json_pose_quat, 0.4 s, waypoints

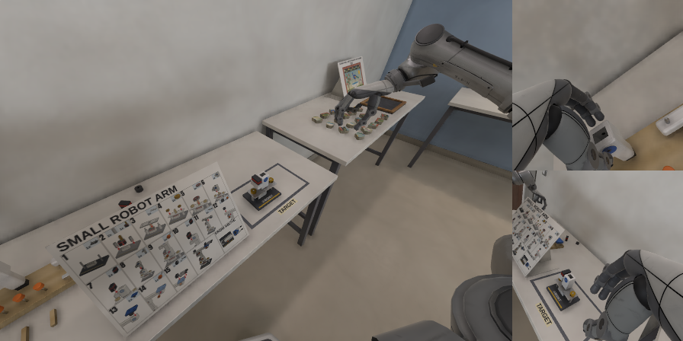R 622 -431 351, -9 25 -96, 50 85 18, 38, tips 14 23 134, 25 78 135, 7 77 136, -11 43 72. L 455 618 143, 2 1 -100, -86 -51 -2, 49, tips 13 -18 134, 26 -83 136, 7 -83 136, -11 -43 71. Base. Camera 137 -17 634, 74 -15 -66, -20 -98 0
{"right": {"position": [0.622, -0.431, 0.351], "rotation": [0.079, -0.249, -0.959, -0.112], "gripper": 0.038, "thumb": [0.014, 0.023, 0.134], "index": [0.025, 0.078, 0.135], "middle": [0.007, 0.077, 0.136], "ring": [-0.011, 0.043, 0.072]}, "left": {"position": [0.455, 0.618, 0.143], "rotation": [0.010, -0.868, 0.497, -0.005], "gripper": 0.049, "thumb": [0.013, -0.018, 0.134], "index": [0.026, -0.083, 0.136], "middle": [0.007, -0.083, 0.136], "ring": [-0.011, -0.043, 0.071]}, "base": [0.000, 0.000, 0.000]}

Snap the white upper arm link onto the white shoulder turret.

{"right": {"position": [0.621, -0.431, 0.351], "middle": [0.007, 0.078, 0.136], "ring": [-0.011, 0.043, 0.071]}, "left": {"position": [0.454, 0.617, 0.132], "rotation": [0.010, -0.866, 0.501, -0.004], "gripper": 0.034, "thumb": [0.015, -0.026, 0.134], "index": [0.026, -0.075, 0.136], "middle": [0.007, -0.074, 0.136]}, "base": [0.000, 0.000, -0.001]}
